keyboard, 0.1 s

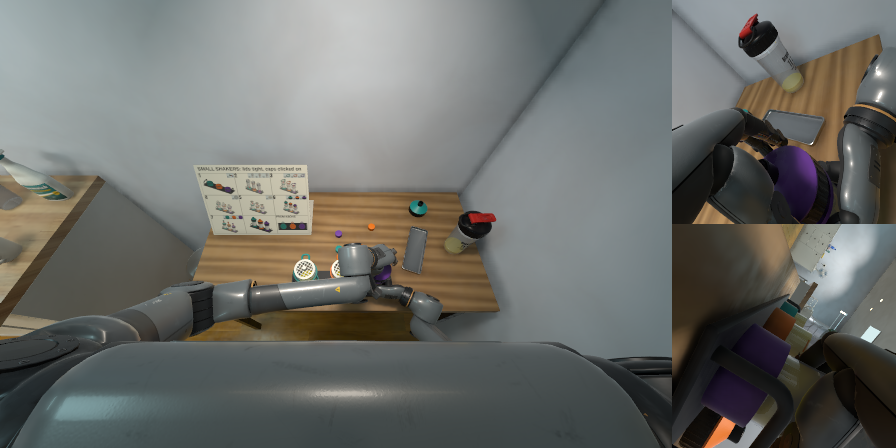R 124 779 286, -37 14 92, -93 0 -37, 31, tips 16 12 122, 25 66 127, 6 53 124, -14 59 120. L 139 687 256, 0 100 0, -82 0 -58, 95, tips 17 9 123, 29 -102 125, 6 -103 125, -13 -40 66. Base. Head 0 58. Camera 1651, 0 85 53, 100 0 0

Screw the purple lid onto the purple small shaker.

R> x15 L> q11
